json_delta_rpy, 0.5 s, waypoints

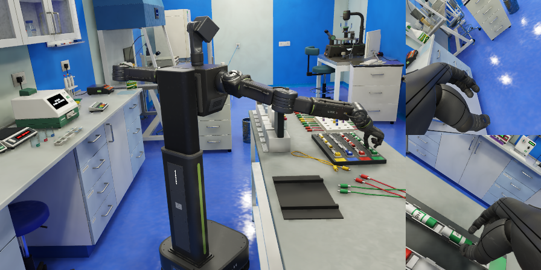R 280 -784 51, 17 14 -98, 64 -77 0, 9, tips 13 24 104, 13 55 105, 5 35 59, -8 34 52, -18 33 47. L 280 531 135, 0 1 -100, -67 -74 0, 36, tips 13 -15 105, 20 -64 105, 6 -64 105, -8 -34 55, -18 -33 50. Base. Camera -1220 -1184 614, 69 64 -32, 66 -75 -6

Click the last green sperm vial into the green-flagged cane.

{"right": {"position": {"x": 5.5, "y": 4.2, "z": 0.3}, "grip": 0.04, "thumb": {"thumb_x": 0.0, "thumb_y": 4.0, "thumb_z": 0.0}, "index": {"index_x": 0.4, "index_y": -6.2, "index_z": 0.1}, "middle": {"middle_x": 0.0, "middle_y": 2.0, "middle_z": 3.0}, "ring": {"ring_x": 0.0, "ring_y": -1.0, "ring_z": 4.0}, "little": {"little_x": 0.0, "little_y": -1.0, "little_z": 3.0}}, "left": {"position": {"x": -0.1, "y": -0.1, "z": 0.1}, "rotation": {"roll": -0.1, "pitch": 0.0, "yaw": 0.0}, "thumb": {"thumb_x": -0.2, "thumb_y": -0.1, "thumb_z": 0.2}, "middle": {"middle_x": 0.0, "middle_y": -0.9, "middle_z": 0.2}, "ring": {"ring_x": 0.0, "ring_y": 0.0, "ring_z": 0.1}, "little": {"little_x": 0.1, "little_y": 0.0, "little_z": 0.0}}, "base": {"forward": -0.1, "left": -0.1, "turn_left": 0.0}}
